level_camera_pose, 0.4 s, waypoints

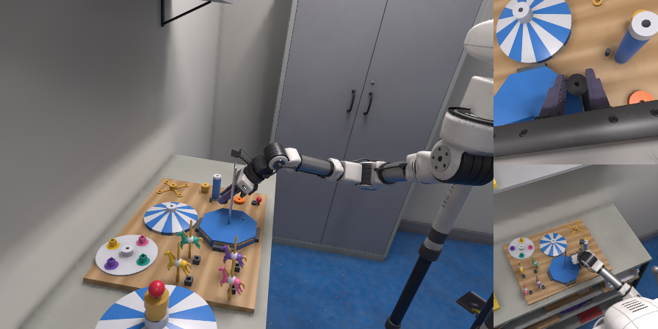R -14 527 864, -64 76 10, 13 -1 99, 28. Base. Camera 611, 5 42 91, 99 -12 0
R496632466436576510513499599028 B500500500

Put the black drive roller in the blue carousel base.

R516629456437577511516499599022 B500501500
